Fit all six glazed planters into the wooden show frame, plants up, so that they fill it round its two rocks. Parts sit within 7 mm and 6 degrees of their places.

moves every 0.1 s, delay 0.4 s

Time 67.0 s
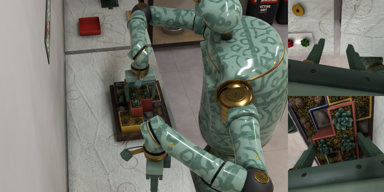C541 R492777557499600499401499484090e495724629 L505761441501600500506500600051e567719407

R501503500
R501503500
R500503500
R500502500
R501501500
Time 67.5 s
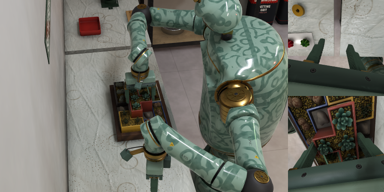C541 R492780557500600499401500484090e495726629 L505761441501600500506500600051e567719407

R501501500
R501501500
R501498500
hold
hold
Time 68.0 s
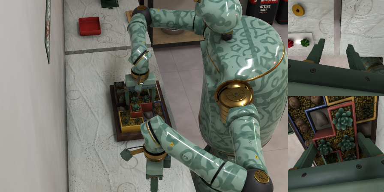C541 R492782557499600500401499484090e495727628 L505761441501600500506500600051e567719407

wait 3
R501499500500500500510
R501499501500501500507
hold
R500500500
R500498500
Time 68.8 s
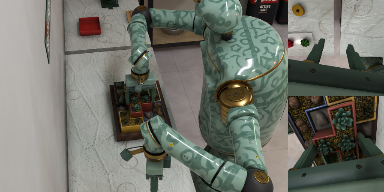C541 R492782557499600500401499484100e495727628 L505761441501600500506500600051e567719407

R500488500
R500478503
R499471512
R497470524
R494472536
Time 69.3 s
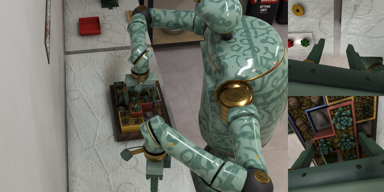C541 R492780557499600500401499485097e495726629 L505761441501600500506500600051e567719407

R493476544
R493479547
R493481547
R493482549
R493483549
